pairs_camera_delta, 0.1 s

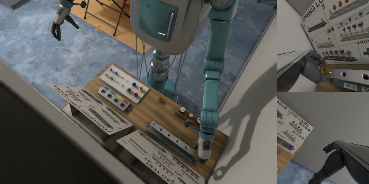R -375 -318 892, 1 47 88, -74 60 -31, 96, tips 15 -12 123, 21 106 124, 4 106 125. L 286 298 817, 1 47 88, -5 -88 47, 23, tips 15 -25 125, 24 -63 125, 6 -64 125. Base. Camera 974, -1 -47 -88

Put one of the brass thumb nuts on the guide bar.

R: position x=+0 y=+0 z=+0 rotation rx=+0.0 ry=+0.0 rz=-0.1 | L: position x=-1 y=+1 z=+1 rotation rx=-0.2 ry=-0.1 rz=+0.0 grip=-15 thumb thumb_x=+1 thumb_y=-9 thumb_z=-2 index index_x=-1 index_y=+3 index_z=-1 middle middle_x=+0 middle_y=+5 middle_z=-2
